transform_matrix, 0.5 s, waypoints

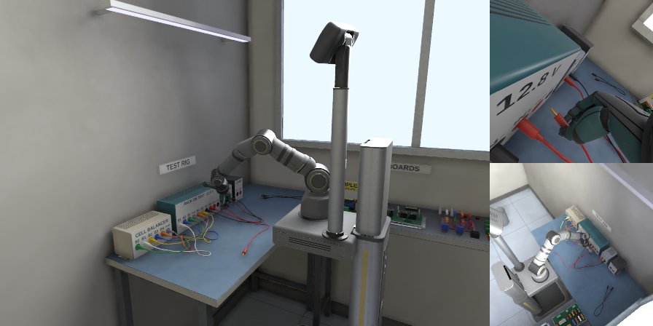R 559 -40 53, 16 5 -99, -3 -100 -6, 6, tips 13 30 105, 17 51 105, 3 46 105. Base. Camera -326 1210 625, 50 -84 -22, -86 -51 -2
matrix: 0.986 -0.028 0.163 0.559 -0.036 -0.998 0.050 -0.040 0.161 -0.055 -0.985 0.053; gripper: 0.006; thumb: 0.013 0.030 0.105; index: 0.017 0.051 0.105; middle: 0.003 0.046 0.105
base: 0.000 0.000 0.000

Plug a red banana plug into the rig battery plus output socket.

matrix: 0.990 0.104 0.097 0.565 0.098 -0.993 0.063 -0.037 0.103 -0.053 -0.993 0.052; gripper: 0.000; thumb: 0.014 0.045 0.099; index: 0.017 0.041 0.102; middle: 0.004 0.040 0.103
